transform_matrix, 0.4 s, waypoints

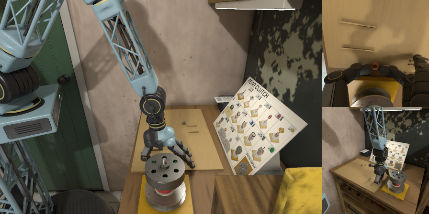R 532 -298 26, 9 -2 -100, 95 -30 9, 15, tips 0 -21 157, 30 107 170, 0 17 160, -30 108 170. Camera 329 -831 570, 31 83 -46, 93 -37 -4
matrix: 0.302 0.949 0.085 0.532 0.953 -0.301 -0.024 -0.298 0.003 0.089 -0.996 0.026; gripper: 0.015; thumb: 0.000 -0.021 0.157; index: 0.030 0.107 0.170; middle: 0.000 0.017 0.160; ring: -0.030 0.108 0.170

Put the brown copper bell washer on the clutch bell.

matrix: 0.303 0.950 0.076 0.523 0.953 -0.302 -0.027 -0.324 -0.003 0.081 -0.997 0.108; gripper: 0.000; thumb: 0.000 -0.020 0.157; middle: 0.000 0.012 0.158; ring: -0.030 0.105 0.171
